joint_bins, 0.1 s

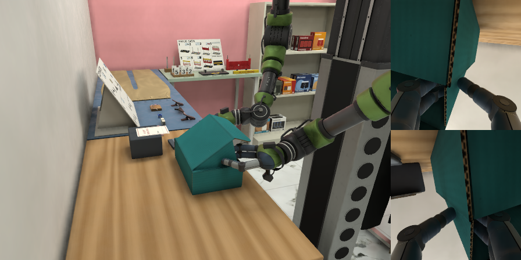R joints -51 -19 65 -102 -69 42, 394 -89 97, 90 41 -11, -41 91 4, 0, tips 0 -7 143, 12 6 145, -12 8 145. L joints -58 -21 66 -92 -79 41, 374 125 96, 95 -30 -12, 30 95 -3, 5, tips 0 11 144, 12 -11 146, -12 -12 145. Torso joints 833. Base. Camera 610 748 464, -21 -90 -39, -97 23 0

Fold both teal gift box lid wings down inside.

128 128 128 128 128 128 0 128 128 128 128 128 128 128 128 128 111 125 131 140 116 129 44 128 129 128 128 128 128 128 128 128 128 128 128 128
